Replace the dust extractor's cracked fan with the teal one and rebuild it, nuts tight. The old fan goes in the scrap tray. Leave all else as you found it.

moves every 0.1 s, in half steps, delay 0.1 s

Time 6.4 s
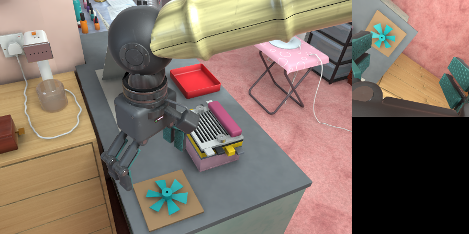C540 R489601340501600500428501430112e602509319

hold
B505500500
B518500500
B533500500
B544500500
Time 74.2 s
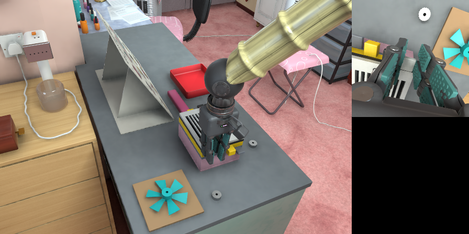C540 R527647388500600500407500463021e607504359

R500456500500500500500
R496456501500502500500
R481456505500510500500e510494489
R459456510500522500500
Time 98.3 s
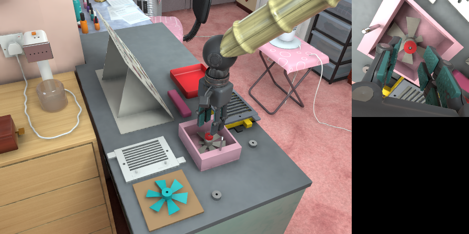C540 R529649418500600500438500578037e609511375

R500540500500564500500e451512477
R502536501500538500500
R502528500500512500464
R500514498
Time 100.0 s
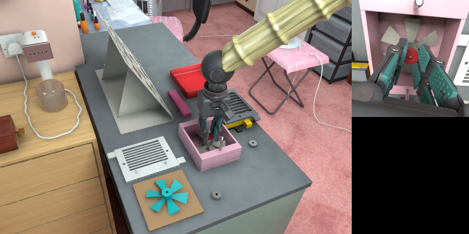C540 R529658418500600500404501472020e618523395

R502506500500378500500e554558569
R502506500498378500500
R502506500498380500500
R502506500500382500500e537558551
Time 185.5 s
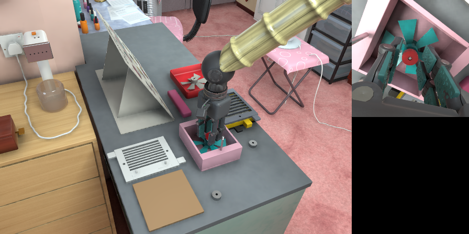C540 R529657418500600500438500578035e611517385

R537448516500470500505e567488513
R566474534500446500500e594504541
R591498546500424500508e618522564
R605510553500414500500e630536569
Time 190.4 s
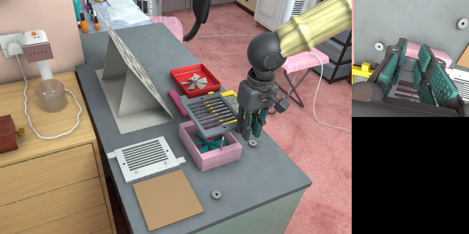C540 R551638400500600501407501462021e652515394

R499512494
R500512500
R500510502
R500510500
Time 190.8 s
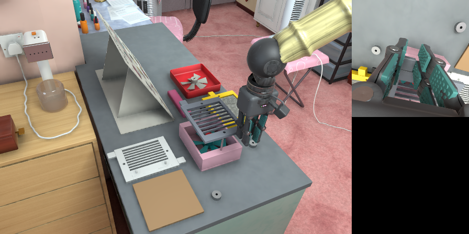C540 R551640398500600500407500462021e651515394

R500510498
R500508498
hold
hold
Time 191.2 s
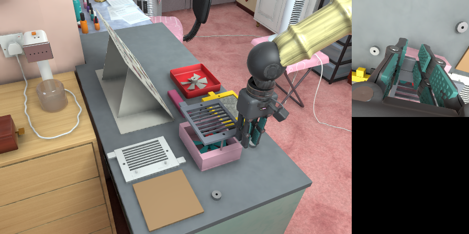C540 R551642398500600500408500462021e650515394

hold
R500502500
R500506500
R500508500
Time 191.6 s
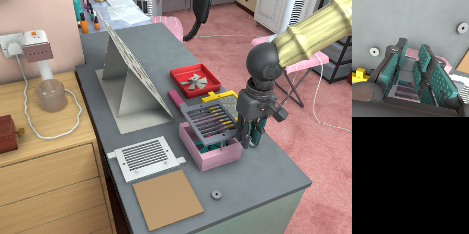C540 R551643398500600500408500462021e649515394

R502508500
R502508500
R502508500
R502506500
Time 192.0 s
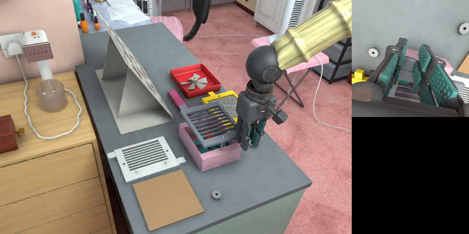C540 R551645398500600500408500462021e649516395

hold
hold
R503504497
R505500495e500502502
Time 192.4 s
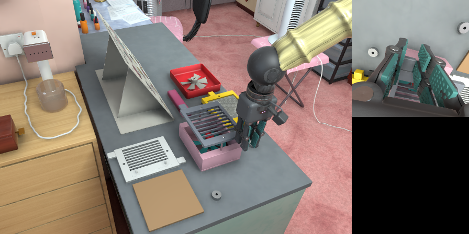C540 R551645398499600500408499462021e649516395

hold
hold
R501500498
R500502500
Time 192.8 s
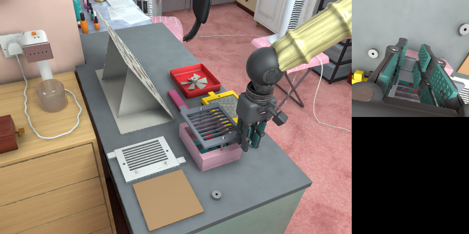C540 R551645397500600500408500462021e649516395

hold
hold
hold
R500514500
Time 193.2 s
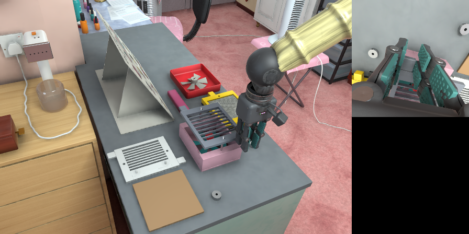C540 R551646398500600500408500462021e649516395

R500530500
R500538500
R500536500
R502528500e485508508
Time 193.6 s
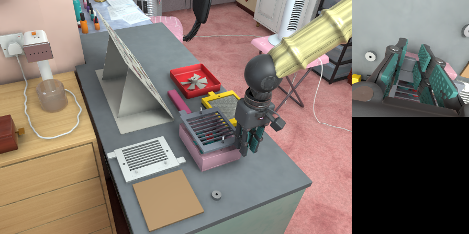C540 R551651398500600500408500462021e645517396

R502520500
R500510500
hold
hold
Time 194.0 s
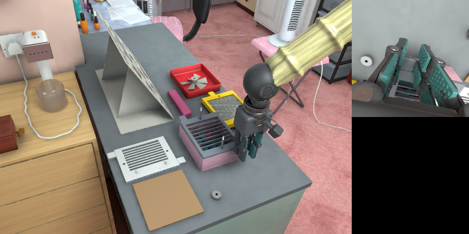C540 R551655397500600500408500462021e642519397

R500500500500502500514
hold
R500500500
hold
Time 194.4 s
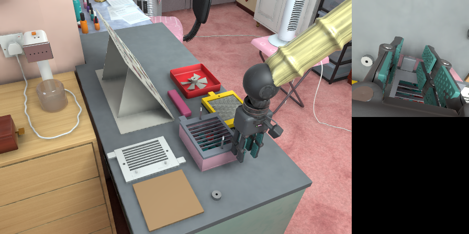C540 R552656398500600500407500463035e642519397

hold
hold
R500476500
R500454500
R501444498e535488490
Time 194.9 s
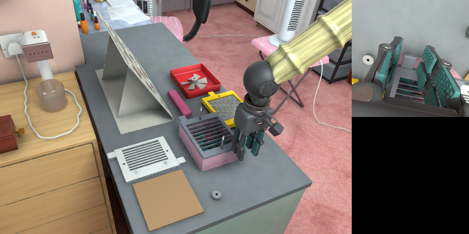C540 R551652398500600500407500463035e643518397

R500446498e533492492
R498448500
R500450502
R505452511
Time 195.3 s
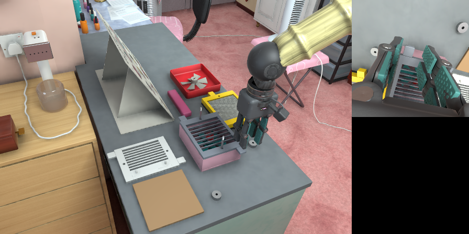C540 R552641398500600500407500463035e650515394

R511466528500498500504
R520500559e530522524
R530536583500500500504e524538541
R535552594500500500500e521542546
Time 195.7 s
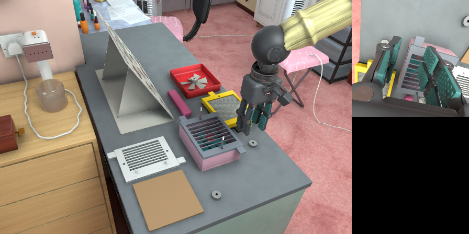C540 R555637407500600500408500462042e657516395

R535552594500498500503e519542543
R535550592e518542541
R534548589e515540537
R528542575e511534530
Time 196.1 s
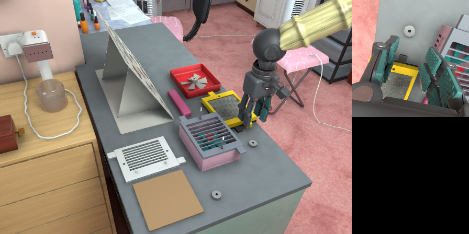C540 R562648427500600499408499461046e662526405

R520532557e507526521
R511516530e502514510
Re500502502
hold
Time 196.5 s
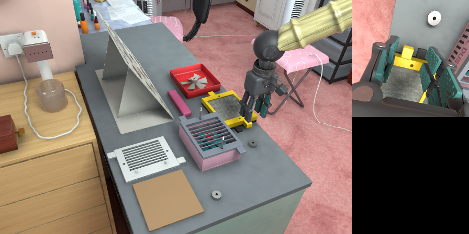C540 R566654438500600499408499461046e664532410

hold
hold
hold
R500522500500498500493
R502544501500498500491
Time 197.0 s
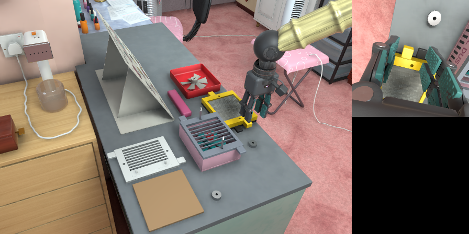C540 R566654438500600500408500461046e664532410

R503548503e485518516
R500536502e489514513
R500530498e488512509
R500524498502498500500e489508507
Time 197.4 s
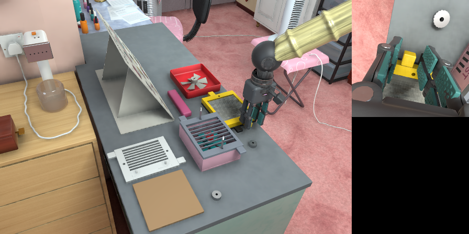C540 R566663438500600499408500460037e661535413

R500514500
R500504500500500500500
hold
R500500498500500500463
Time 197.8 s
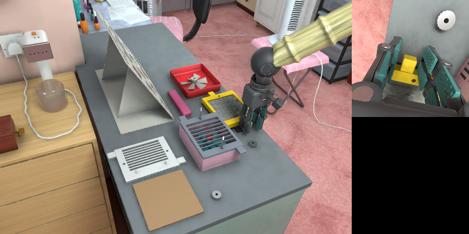C540 R566666438500600500408500460037e659536414

hold
hold
hold
hold
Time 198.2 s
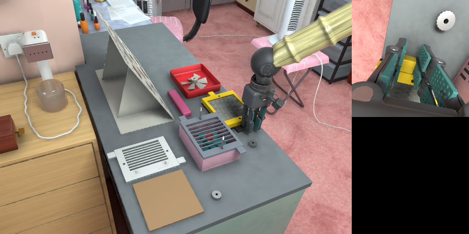C540 R566666438500600500408500460021e659536414

hold
R500484500
R498466499
R497440495
R493422489e525474475
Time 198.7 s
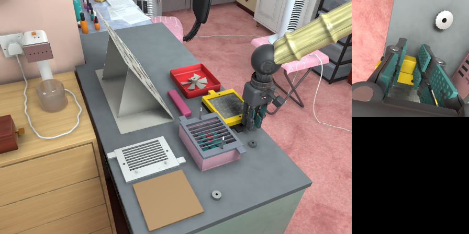C540 R566663438500600500408500460021e660535413

R479416474e514470474
R465420459500502500500e495466470
R451430444e477462466
R445440435e468464469
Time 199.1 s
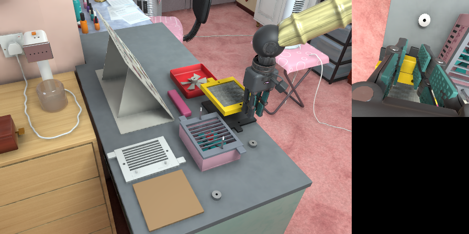C540 R562646433500600500408500460021e663528407

R441456428e456466470
R441474428500502500500e451472475
R448488438e454482480
R460494452e464488486
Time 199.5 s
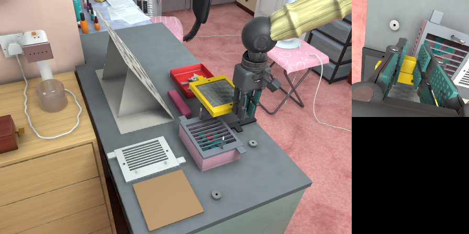C540 R550637418501600500408501461021e654520400

R479498472
hold
hold
hold
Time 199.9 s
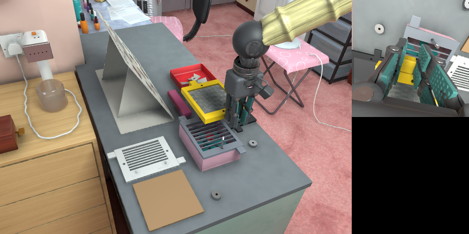C540 R545636411501600500408501462021e648519398

R497500472
R495500444
R494500432
R494502433e487484480
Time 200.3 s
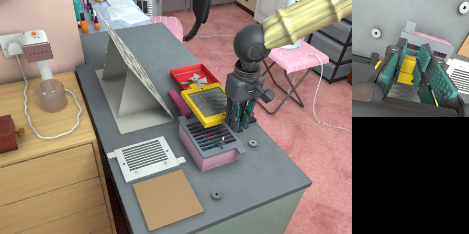C540 R545636406500600500408500462021e647517396

R497506453
R497508472
R497510486
R499512494
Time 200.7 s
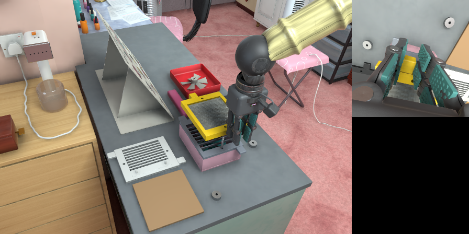C540 R544638395500600500408500461021e645514392

R500512500
R500510500500500502500
R500510500
R500510500
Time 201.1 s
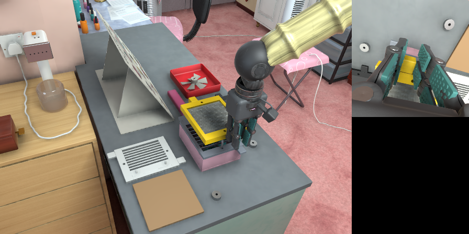C540 R544640394500600500408500462021e643515392

R500506500
hold
hold
R500502498
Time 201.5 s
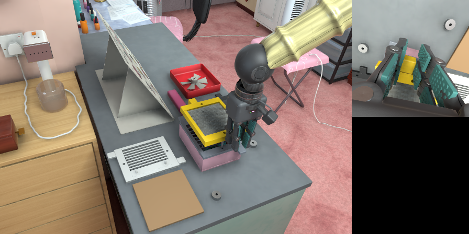C540 R544642394500600500408500461021e643515393

R500508498
R500510500
R500508500
R500508498
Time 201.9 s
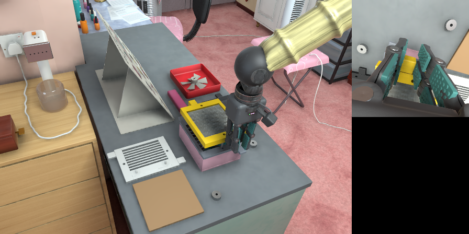C540 R544643394500600500408500461021e642515393

R500508498
hold
hold
hold
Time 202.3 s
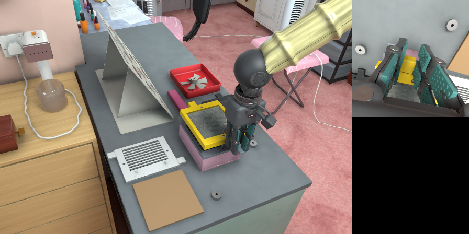C540 R544645394500600500408500461021e641515393

R500518500e492508508
R500536498e480512511
R500540500e478510510
R500528498e483508506
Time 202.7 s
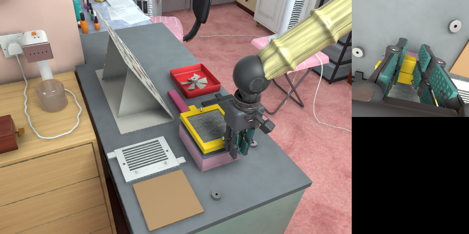C540 R544649394500600500408500462021e639517394

R500512498
hold
hold
R500500500500500500514
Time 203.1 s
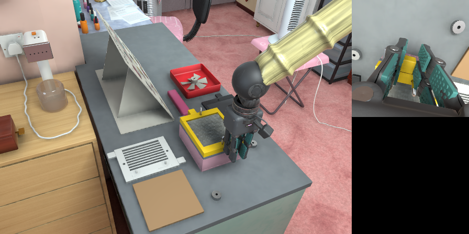C540 R544652394500600500408500462021e636518395

hold
R500500498
hold
hold
hold
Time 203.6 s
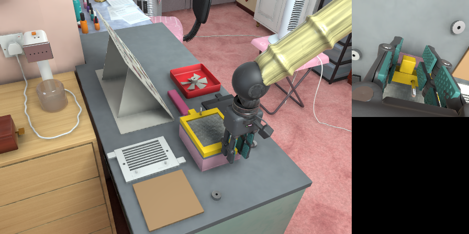C540 R544653394500600500408500462035e636518395

R500472500
R500444500
R501432498e538484487
R502436501e537490491
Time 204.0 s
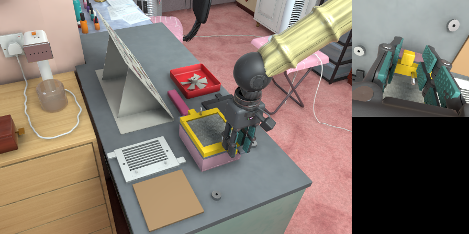C540 R544645394500600500408500462035e640516394

R506446517
R513462536
R522494567
R533528593e531536542
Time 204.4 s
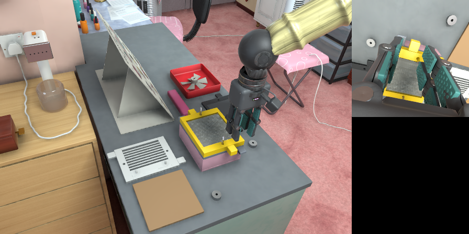C540 R546635400499600500408500461035e648514393

R538544606e531544550
R539546604500498500508e528544547
R535552592e516542541
R530564583502500500507e507542539
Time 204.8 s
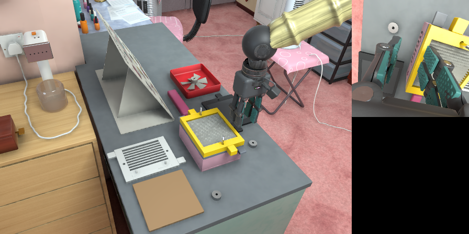C540 R554644422500600499408499461044e655523402

R523566562e498536533
R516558541e492528527
R507532519e493514512
hold
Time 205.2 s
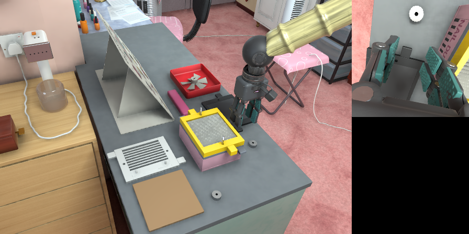C540 R558657434500600499408500461047e655531410

hold
hold
R502522501500498500494
R502542501500498500490
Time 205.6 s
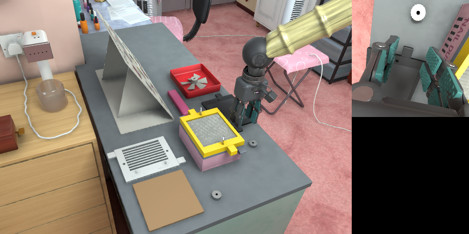C540 R558657434500600500408500461047e655532411

R502548501
R502540500e485516514
R500532500e489514513
R500526500e490510509
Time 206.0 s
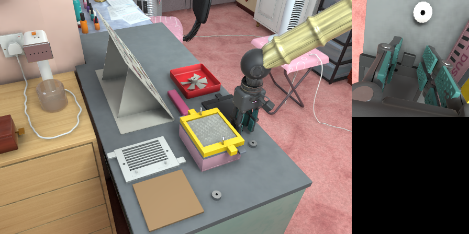C540 R558667435500600500408500460037e651535413

R500514500e495506503
Re498502500
hold
R500500498502498500463
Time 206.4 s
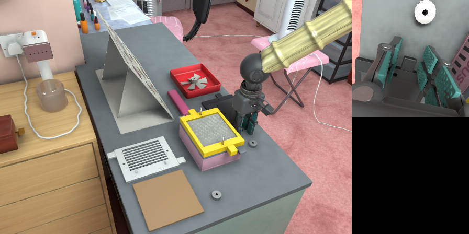C540 R559670435500600500408500460037e650536414

R500500498
R500498498500500500500
hold
hold
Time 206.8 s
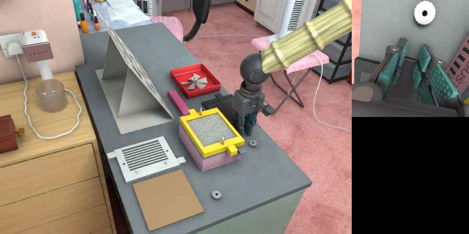C540 R559670435500600500408500460021e649536414

hold
hold
R500484500
R500466500
R497440497e525482486
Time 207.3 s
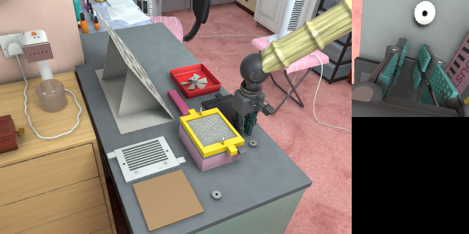C540 R559669435500600500408500460021e650535414

R494418493e532476478
R491406488e528468471
R482406478e517464469
R466416461e494464468
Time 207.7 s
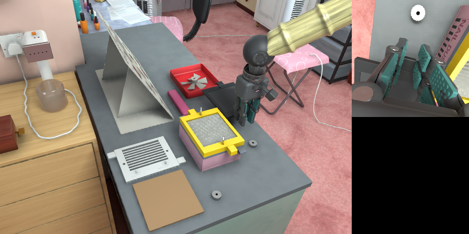C540 R558653433500600500408500460021e656530409

R451436444e474466467
R442456430500502500500e457468467
R436468423500502500500e447470469
R436486421500502500500e441476475
